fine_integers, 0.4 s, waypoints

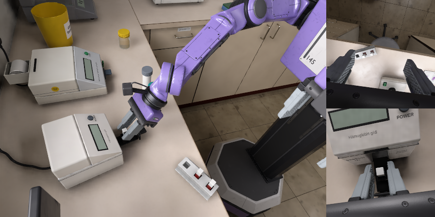R 776 -17 58, 63 13 -76, 19 -98 0, 28. L 485 215 287, 0 0 -100, 0 100 0, 94. Camera 815 313 573, -26 -58 -77, -95 30 9
77569,-1725,5801,-28746,-2827,-10544,2755,48536,21466,28683,12,-31413,7,9400

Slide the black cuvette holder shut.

75123,-2260,6504,-28748,-2821,-10542,2755,48513,21479,28706,12,-31418,4,9400
